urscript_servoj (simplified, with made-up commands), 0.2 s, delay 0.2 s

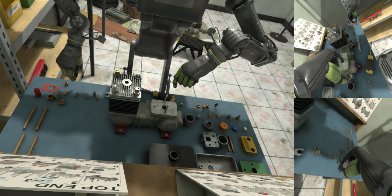R joints 3 90 -56 133 1 -53 102, 293 -368 61, 0 0 -100, 96 -28 0, 1, tips 15 35 124, 16 57 125, 7 44 63, -10 42 56, -21 41 52. L joints 39 40 -46 124 67 -77 -9, 370 72 182, 0 0 -100, -31 95 0, 39, tips 15 -10 124, 15 -84 125, 7 -43 74, -10 -40 66, -21 -39 60. Torso joints 458. Base. Camera 892 -154 662, -66 13 -74, -1 98 18
right: servoj([0.0526, 1.5691, -0.9811, 2.3222, 0.0232, -0.9290, 1.7805])
right: rq_move(252)
right: set_thumb([0.015, 0.035, 0.124])
right: set_index([0.016, 0.057, 0.125])
right: set_middle([0.007, 0.044, 0.063])
right: set_ring([-0.010, 0.042, 0.056])
right: set_little([-0.021, 0.041, 0.052])
left: servoj([0.6874, 0.6934, -0.8021, 2.1563, 1.1617, -1.3462, -0.1491])
left: rq_move(151)
left: set_thumb([0.015, -0.010, 0.124])
left: set_index([0.015, -0.084, 0.125])
left: set_middle([0.007, -0.043, 0.074])
left: set_ring([-0.010, -0.040, 0.066])
left: set_little([-0.021, -0.039, 0.060])
set_torso([0.458])
set_base([0.000, 0.000, 0.0000])

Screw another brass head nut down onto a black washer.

right: servoj([0.1989, 1.6226, -0.8007, 2.4341, 0.4113, -0.9539, 1.4443])
right: rq_move(254)
right: set_thumb([0.017, 0.048, 0.119])
right: set_index([0.018, 0.044, 0.120])
right: set_middle([0.007, 0.045, 0.062])
right: set_ring([-0.010, 0.044, 0.055])
right: set_little([-0.021, 0.042, 0.051])
left: set_thumb([0.015, -0.009, 0.125])
left: set_ring([-0.010, -0.040, 0.065])
set_base([0.000, 0.000, -0.0003])
